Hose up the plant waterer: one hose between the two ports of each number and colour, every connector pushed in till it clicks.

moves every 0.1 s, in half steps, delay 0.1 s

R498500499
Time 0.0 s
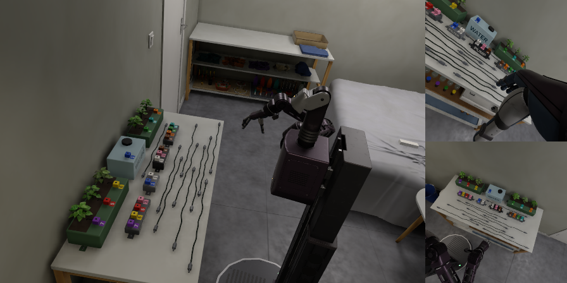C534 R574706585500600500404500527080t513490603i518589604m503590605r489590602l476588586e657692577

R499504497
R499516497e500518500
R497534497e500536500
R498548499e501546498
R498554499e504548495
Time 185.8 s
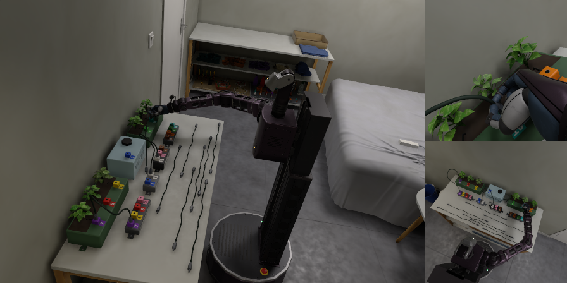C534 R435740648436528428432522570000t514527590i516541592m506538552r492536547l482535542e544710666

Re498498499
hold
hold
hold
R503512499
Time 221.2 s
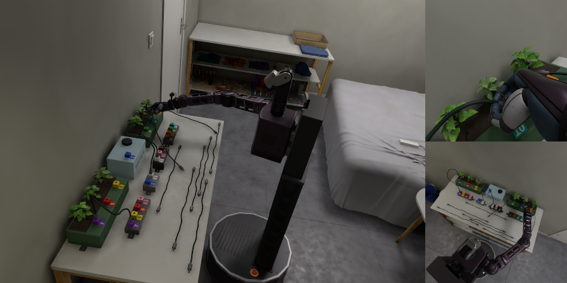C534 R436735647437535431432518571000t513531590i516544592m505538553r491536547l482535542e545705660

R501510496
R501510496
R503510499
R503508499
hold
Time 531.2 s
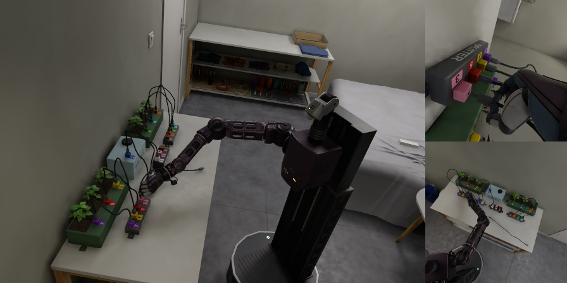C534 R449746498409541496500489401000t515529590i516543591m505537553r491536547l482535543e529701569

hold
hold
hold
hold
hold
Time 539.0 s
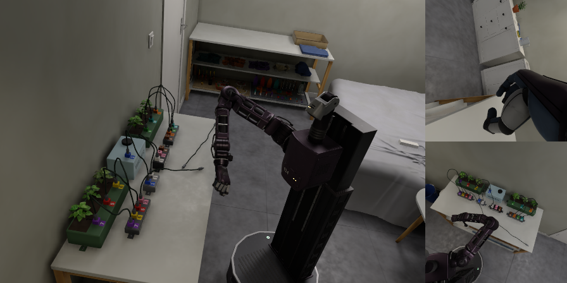C534 R533738500467591475552495415013t514521591i514558591m505536562r492533555l482533550e538669588

B504490488
B510476472
B516462455
B520451442
B521446436
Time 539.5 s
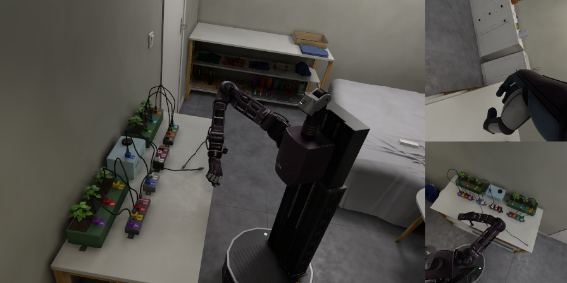C534 R525738513465591478546496411013t514521591i514558591m505536562r492533555l482533550e535669602

B520446436
B518454445
B514464457
B509478474
hold
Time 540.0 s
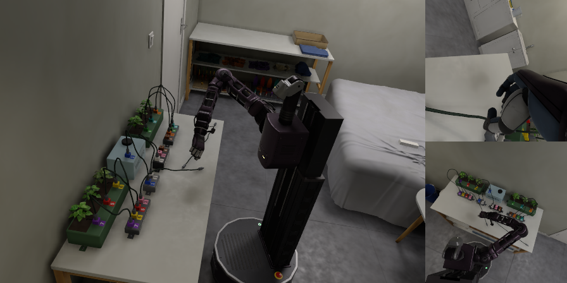C534 R503739560461591485525495403013t514521591i514558591m505536562r492533555l482533550e533668640

hold
hold
hold
hold
hold
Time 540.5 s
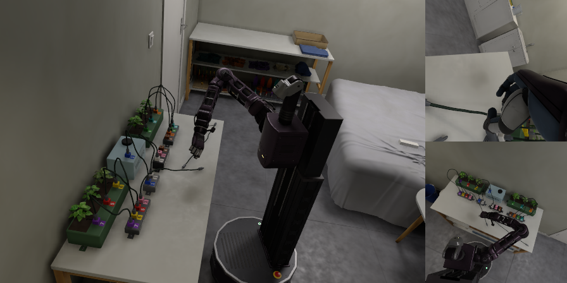C534 R503738560461591486525495403013t514521591i514558591m505536562r492533555l482533550e533668643

hold
hold
R501508498502496494500
R501516498505490487500e489546506
R501526498511482478500
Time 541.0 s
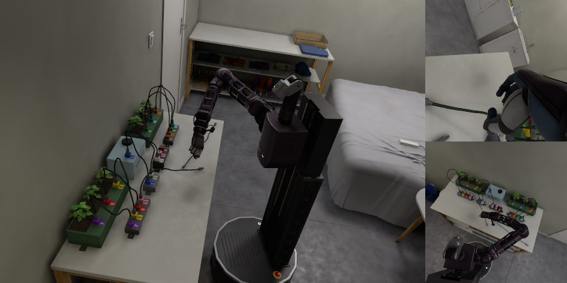C534 R503740560463592486526496404013t514521591i514558591m505536562r492533555l482533550e533669644

R500532500512478475500
R504534501513476473500
R509532504513476471500
R513530510515476473500
R515528512516476474500
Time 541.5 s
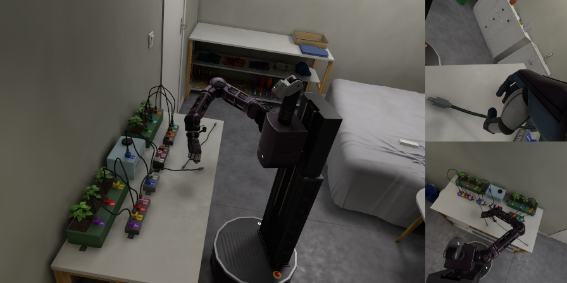C534 R505748561488599491544497410013t514521591i514558591m505536562r492533555l482533550e527682640

R518528515518476475500
R518524515520476476500
R516520515519480479500e481504467
R513516511515484484500
R508512507511490489500
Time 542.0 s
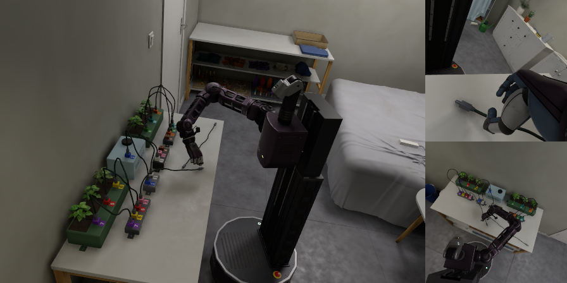C534 R509754566509599506560499420013t514521591i514558591m505536562r492533555l482533550e521686632

R507508505507494494500
R504504501503496497500
R504500500503498499500
R503500499
hold
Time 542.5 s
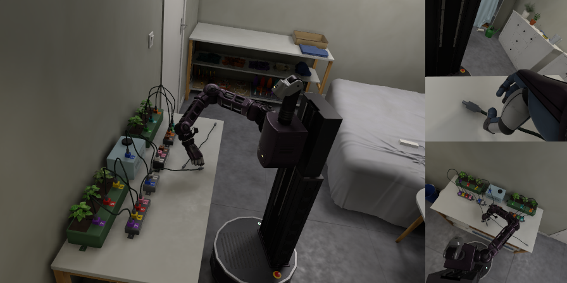C534 R510755567513599511564500423013t514521591i514558591m505536562r492533555l482533550e519687629

hold
R506520502503498497500
R509540504507496492500
R510554506507496492500
R507552503505498493500e492524482
R506540502e492518486
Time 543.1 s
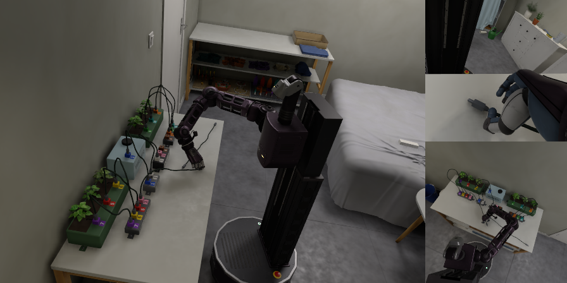C534 R512762568517597515565500424013t514521591i514558591m505536562r492533555l482533550e518691627

R503526499e495514490
R503514499e499510497
Re500504500
hold
R503498499502500501500
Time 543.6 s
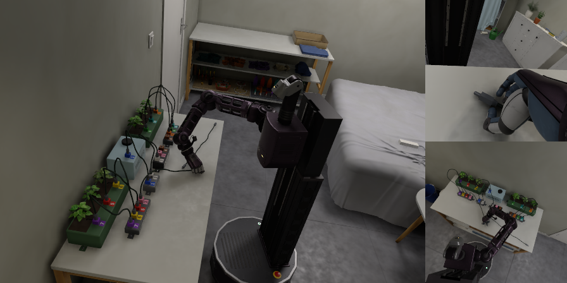C534 R512769568518597515566500425013t514521591i514558591m505536562r492533555l482533550e517694625

hold
hold
Rt500504500i500495500
hold
hold
Rt501502500i501495500
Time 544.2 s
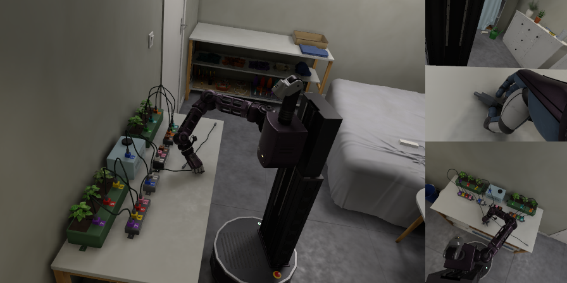C534 R512769568518597516566500425009t514524591i514555592m505536562r492533555l482533550e517694625

Rt500502500i500495500
Rt500497500i501495500
Ri501495500
Ri501495500
Ri500495500
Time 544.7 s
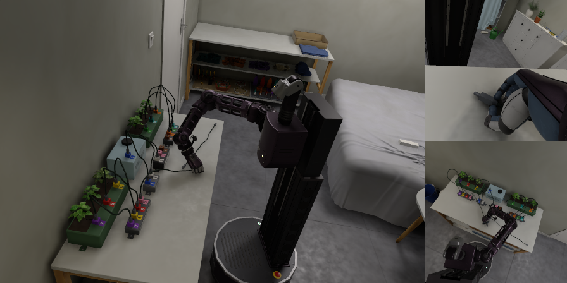C534 R512769568518597516566500425006t514524591i516549592m505536562r492533555l482533550e517694625

Ri500495500
Ri500495499
Ri501495499
Rt500501500i500499500
Rt501506498i501496497r500500499
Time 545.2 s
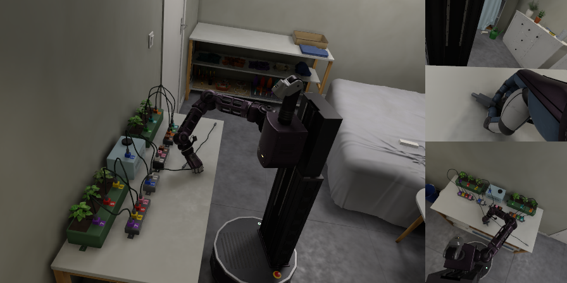C534 R512769568518597516566500425004t514522591i516542592m505536562r492533555l482533550e517694625

Rt501513495i502491493m500500498r500500498l500500498
Rm500500497
R501490498r500500497l501500498
R501472498t501510496i502490494m500500497l501500498
R498458499496502505500m500500497r500500498
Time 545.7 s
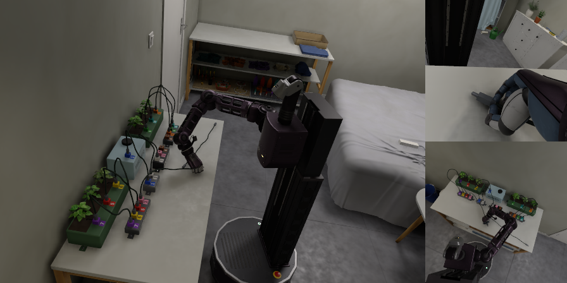C534 R512768568518597516566500425000t515526590i516541591m505536559r492534554l482533548e517693625

R495458502491506512500t501510496i502489493r500500498l500500498
R490462503485510518500t501511495m500500497r500500498l500500498
R488462504481514523500t501512495i502488492r500500498
R483462504479516526500m500500498r500500498l500501498
R478464507480516529500t502513494i503488491m500501498r500500498e537480555
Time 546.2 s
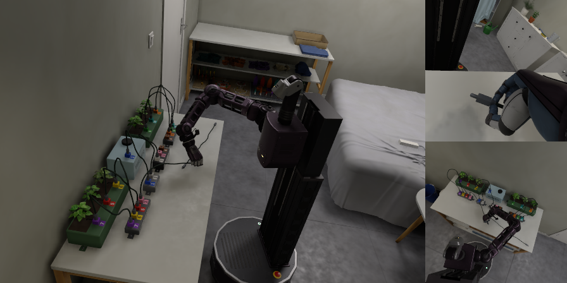C534 R509758569508600506561500421000t515527590i517541591m505536555r492533550l482533545e522688634

R474466507480516531500r500501498e535482548
R471470508479516533500t502514493i503487490l500501499
R470474510481518533500m500501499
R468476511483518534500r500501499
R466478510483516534500i503486490l500501499
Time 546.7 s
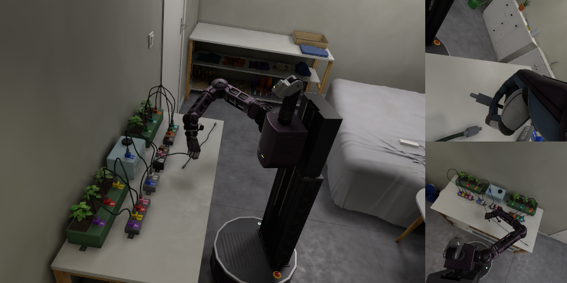C534 R503751570483598490550500413000t515527590i516541591m505537553r492534548l482534543e531685646

R464480510484516535500t501515492i503486489
R463480512484516535500t502515492r499501499
R466480510486518535500t502516492
R465482512488518536500
R466482510488518536500i503485488r500501500e523506519
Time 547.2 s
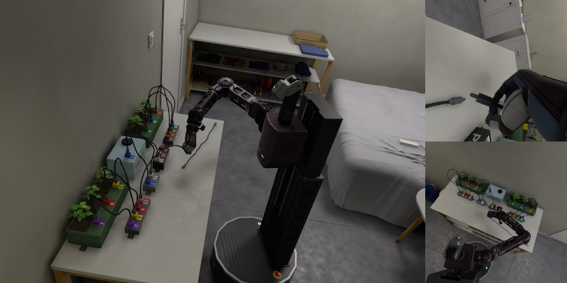C534 R492745573453586481536500407000t515527590i516540591m505538553r492535547l482535542e539686654

R464482510490516537500e521522519
R464482510490516537500t502517491e522532521
R466482510492516538500i504485487
R464480510491516539500t502518491i504484487
R464482510493518540500
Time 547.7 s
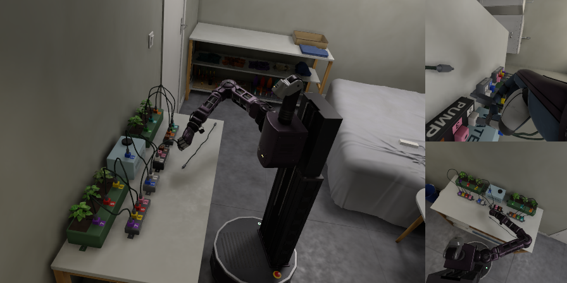C534 R481740577424563484521500402000t515527590i517540591m505538553r492536547l482535542e544691659

R461482511496518539500
R457484511496518537500
R449490510497516535500
R444502506498512527500
R444516502
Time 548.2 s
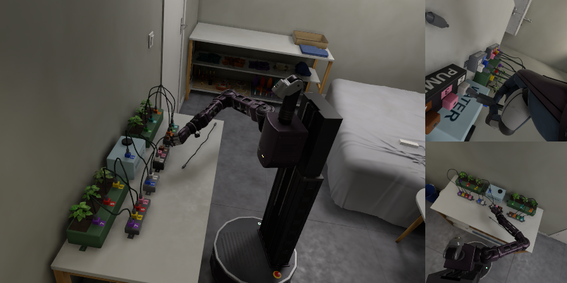C534 R472735579408538493507500400000t515527590i516540591m505538553r492536547l482535542e546706659

R453522499
R467518498
R482510497
hold
hold
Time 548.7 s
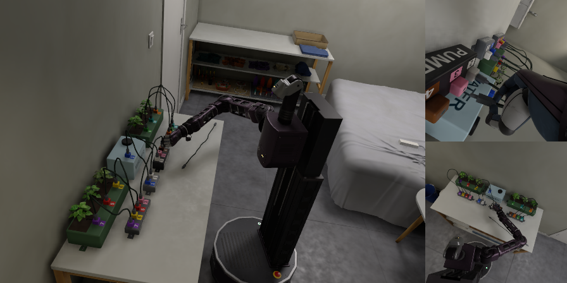C534 R459739580405530496504500400000t515527590i516540591m505538553r492536547l482535542e542712654

hold
hold
R497500497491500501500
R491502495482500502500
R490506494478500500500
R491506496481500499500
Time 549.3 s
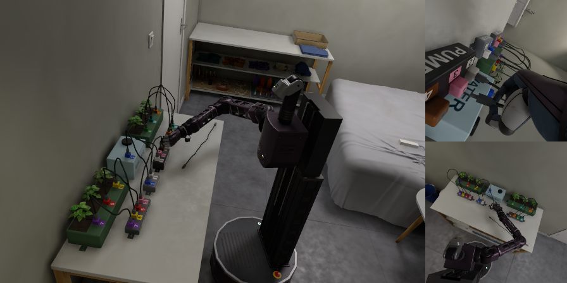C534 R458739580404529495504494400000t515527590i516540591m505538553r492536547l482535542e543715654

R494506498487500501500
R496506499491500501500
hold
hold
hold
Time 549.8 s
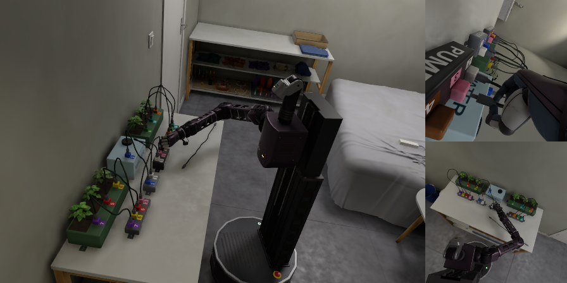C534 R457741579404528491504483402000t515527590i516540591m505538553r492536547l482535542e544722652

hold
R503502499498500499500
R503504499
R503506499498500499500
R501506498
R501510498
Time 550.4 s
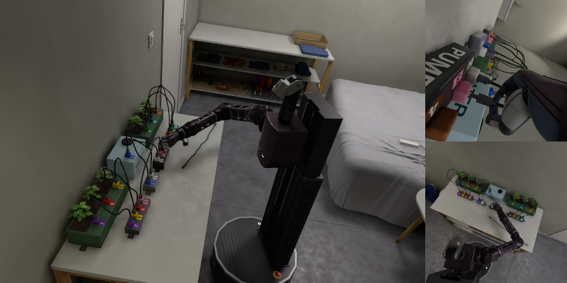C534 R457742579405529491504482402000t515527590i516540591m505538553r492536547l482535542e545723652

R501512498
R503514499
R503514499
R501512498500502500500
hold
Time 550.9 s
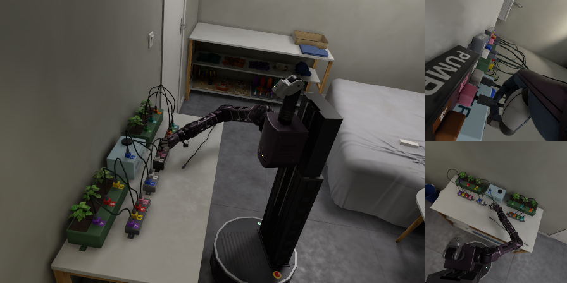C534 R457744579404528491504482402000t513528590i516541591m505538553r492536547l482535542e545725651

hold
hold
R499512504
R498516506
R497520507
R498524506
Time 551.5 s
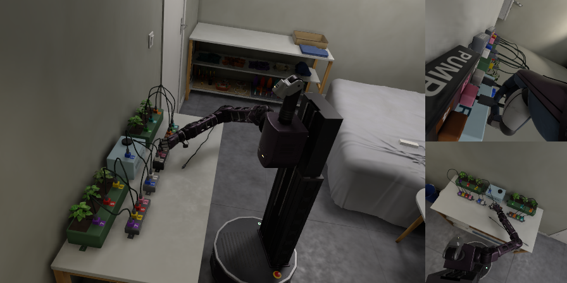C534 R457745579404528491503481402000t512528590i516541591m505538553r492536547l482535542e546726651

R499526504
R497526501
R499524502
R499524504
hold
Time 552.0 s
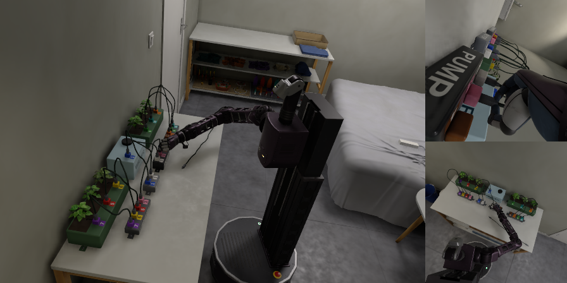C534 R457746580404527491504481402000t512529590i516542592m505538553r492536547l482535542e546728650

hold
R498514499
R499504497
R500498496
R500496496
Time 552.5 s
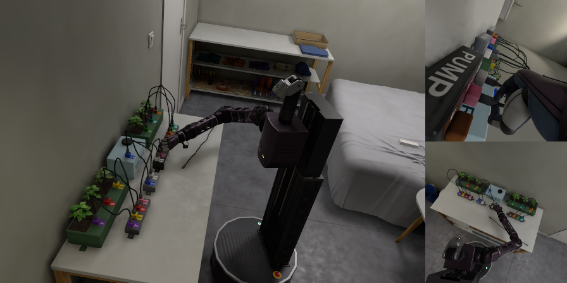C534 R457746580404528492503481402000t512529590i516542592m505538553r492536547l482535542e546727650

R501496496
hold
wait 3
Rt503511495i502491492m500500502r500500501l500500501
Rt502501500i500505498m500499505r500500503l500499502
Rt501494501i498516500m500497507r500498507l501497505
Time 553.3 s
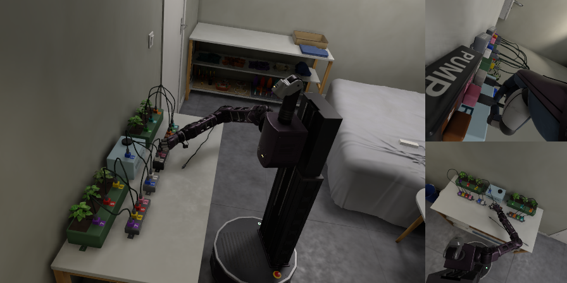C534 R457746580404528492503481402000t513528590i516541591m505538553r492536547l482535543e546726650

Rt501492502i498517500m500499507r500499504l501498506
Rt501492502i498514501m500499504r500499503
Rt500496500i499505500m500501503r500500502l500500503
Rt500499499
R502498501t500501499i500499500r500500502
R515494501
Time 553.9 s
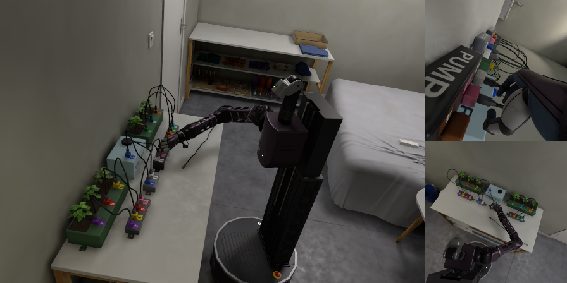C534 R457746579404528492503481402015t514520591i514559591m505536562r492535554l482533549e546726650

R525490501r500499501
R532488501501502496500
R530486501501506492500
R522488500501512487500
R511490498501514485500
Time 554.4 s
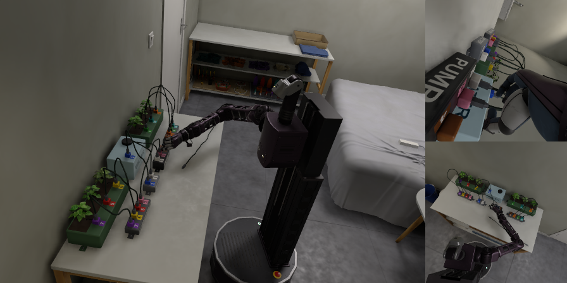C534 R461744580405530493502482402014t514521591i514558591m505537562r492534555l482533550e548724654

R508492497501514485500
R507494498499514485500
R507494498500518483500
R507490498499520480500
R510488497499522476500e481480495
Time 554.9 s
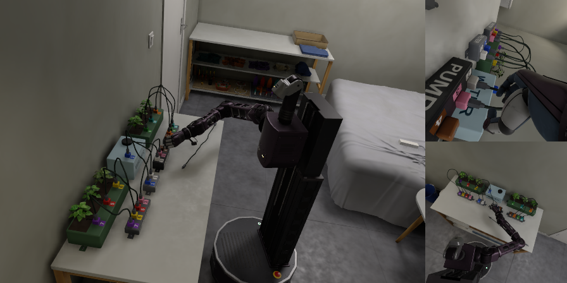C534 R464742581410543506485483403014t514521591i514558591m505537562r492534555l482533550e546719654

R511488498496526473500e478480491
R511488498494528472500
R511488500493528474500
R511486500491528473500
R511486500490528475500
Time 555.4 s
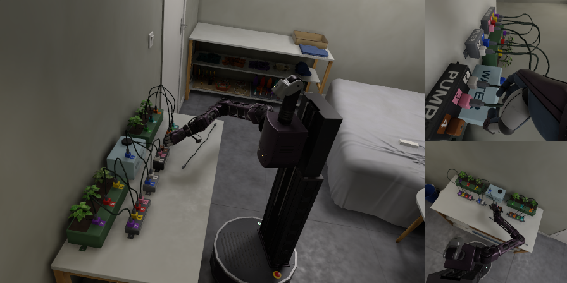C534 R467740581425563522460485409014t514521591i514558591m505537562r492534555l482533550e540716651

R511488498489528474500
R511490498488528476500
R513490499486528475500
R513492499485528477500
R515496499483528476500e486482492
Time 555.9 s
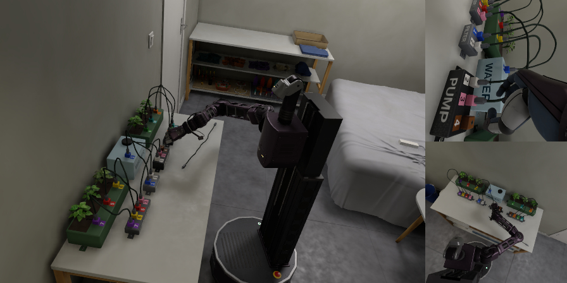C534 R471738582448580530437488423014t514521591i514558591m505537562r492534555l482533550e535715647

R515498499483528478500e486470497
R515500499482528480500e489462502
R515502499479530481500e491466501
R513504499479530483500e493466502
R513506499479528483500e497472503
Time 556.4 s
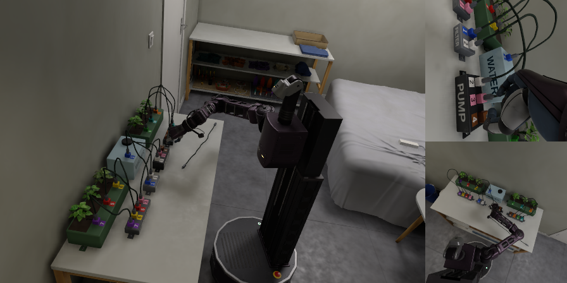C534 R475738582472592526418491444014t514521591i514558591m505537562r492534555l482533550e532708646

R513506499478528485500e500474506
R513506499475530486500e502474507
R511508498475528488500e503474508
R511510498475528488500e503472508
R511512498474528490500e505478508
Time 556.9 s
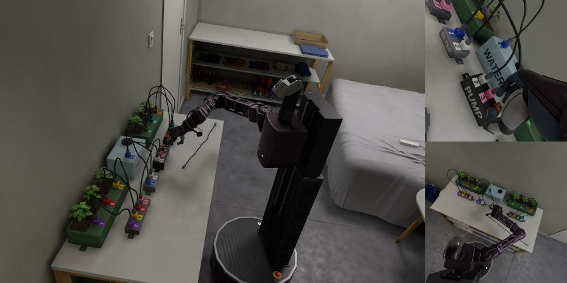C534 R478740581488598513406493466014t514521591i514558591m505537562r492534555l482533550e531701647

R513510499475530492500
R513510499474530494500
R511512498474530494500
R511512498474528496500
R511510498474528496500
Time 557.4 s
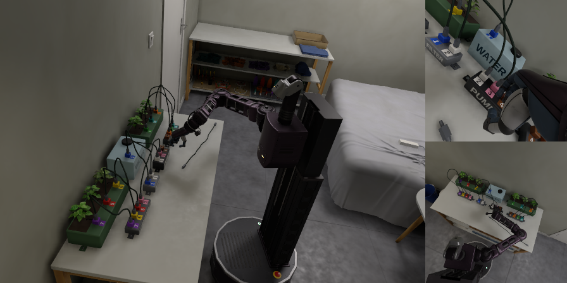C534 R481743581496599490400496495014t514521591i514558591m505537562r492534555l482533550e533700649

R513510499473530498500
R513512499472530500500
R511512498473530503500
R513512499475528503500
R519518496477526504500
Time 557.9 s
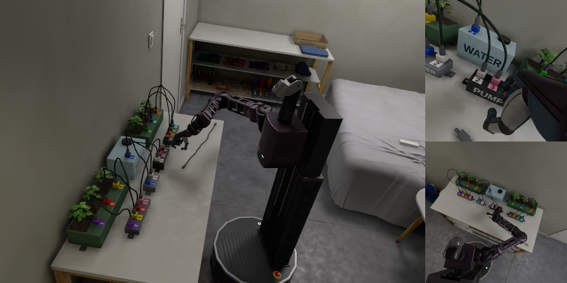C534 R484746580492594468402498521014t514521591i514558591m505537562r492534555l482533550e537705652

R527526496479522505500
R538538495488514504500
R545542496
R538536495
R527526497
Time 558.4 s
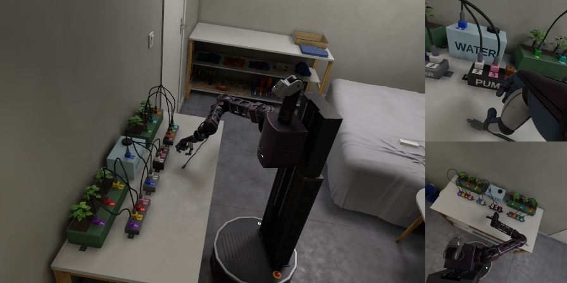C534 R490753579483589457407500536014t514521591i514558591m505537562r492534555l482533550e541711654

R513514499
hold
hold
R501498498
hold
R500510496
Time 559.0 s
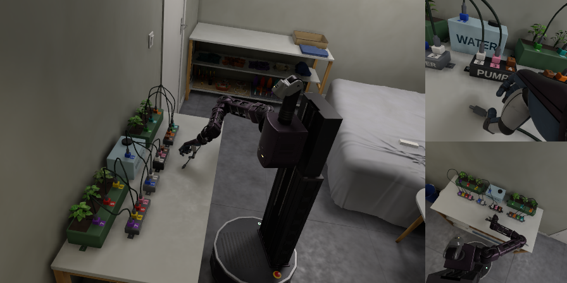C534 R494757579483589458407500536014t514521591i514558591m505537562r492534555l482533550e542712654

R499530491498500499500e497510492
R498548489e495518490
R497552490
R500546494
R501532498
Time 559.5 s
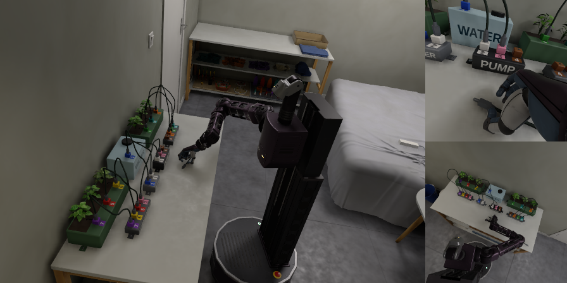C534 R494766577484589457407500536014t514521591i514558591m505537562r492534555l482533550e541716652

R501518498
R501508498
hold
hold
Rt500504500i500495500
hold
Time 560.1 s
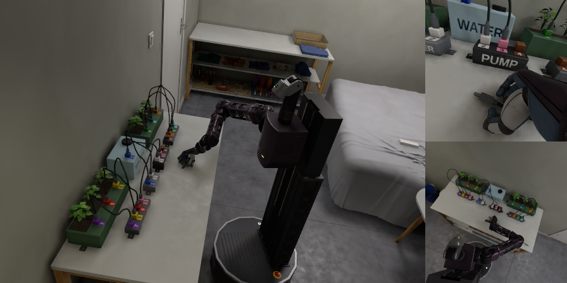C534 R494770577483589457407500536013t514521590i514558591m505537562r492534555l482533550e541718651

hold
Rt500503500i501495500
hold
Rt499498500i500495500
Rt499496500i500495500
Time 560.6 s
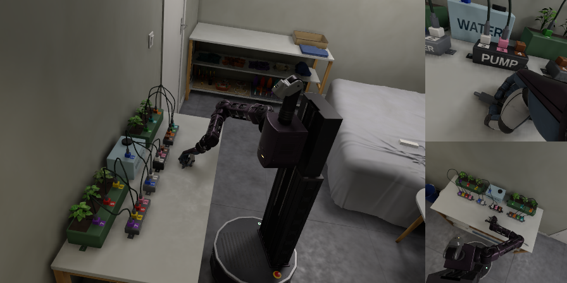C534 R494770577484589457407500536005t515526590i515551591m505537562r492534555l482533550e541718651

hold
Ri501495500
Ri501496500
Ri501496500
Ri501496499
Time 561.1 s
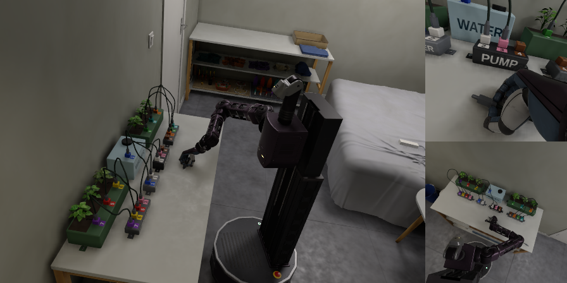C534 R494770577484589457407500536005t515523590i516544592m505537562r492534555l482533550e541718651

Ri499500500
Rt500507498i500495496m500500499r500500499l500500499
Rt501513495i502490492m500500497r500500498l500500498
Rt501517493i503486490r500500497l501500498
R500490500t501511496i502490494m500500497l501501498
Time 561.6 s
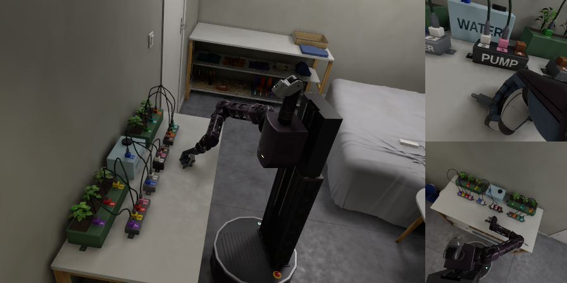C534 R494770577484589457407500536000t515526589i516542590m505537560r492534554l482533548e541718651

R500472500t500506498i501493497m500500497r500500498l501501498
R497458501502496501500t500507498r500500498
R496458505503486499500i502492495m500500497r500500498l500500498
R492460510505476498500t501508497i501491495r500500498l500500498
R490462513510468497500
